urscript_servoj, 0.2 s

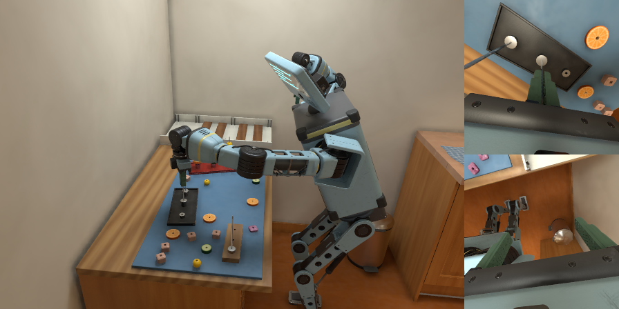R joints 88 119 -9 134 -37 116 -142, 157 -395 1195, 0 0 -100, 1 -100 0, 110. L joints 125 29 -95 60 -82 93 -123, 641 251 1012, 0 0 -100, -44 90 0, 3. Torso joints 418. Base. Camera 338 1461 1761, 8 -89 -45, -99 -10 2
servoj([1.5360, 2.0707, -0.1530, 2.3390, -0.6381, 2.0169, -2.4823]) # right
rq_move(0) # right
servoj([2.1806, 0.4988, -1.6636, 1.0483, -1.4373, 1.6302, -2.1423]) # left
rq_move(247) # left
set_torso([0.418])
set_base([0.000, 0.000, 0.0000])

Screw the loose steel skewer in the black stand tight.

servoj([1.5392, 2.0709, -0.1561, 2.3391, -0.6385, 2.0179, -2.4832]) # right
servoj([2.1690, 0.5023, -1.6360, 1.0528, -1.4521, 1.6374, -2.6183]) # left
rq_move(254) # left
